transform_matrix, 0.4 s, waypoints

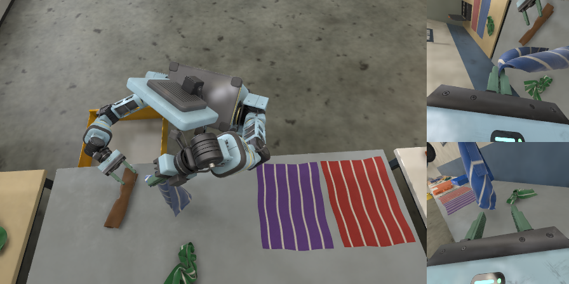R 545 -183 1027, 32 93 -20, 95 -33 0, 56. L 587 64 1351, 44 -68 -59, -32 49 -81, 2. Base. Camera 707 327 2000, -41 -20 -89, -34 94 -5
right matrix: 0.070 0.945 0.319 0.545 0.191 -0.327 0.926 -0.183 0.979 -0.004 -0.203 1.027; gripper: 0.056
left matrix: -0.838 -0.321 0.441 0.587 -0.546 0.492 -0.678 0.064 0.001 -0.809 -0.587 1.351; gripper: 0.002
base: 0.000 0.000 0.000

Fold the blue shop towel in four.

left matrix: -0.835 -0.323 0.446 0.587 -0.550 0.492 -0.675 0.064 -0.001 -0.809 -0.588 1.351; gripper: 0.000
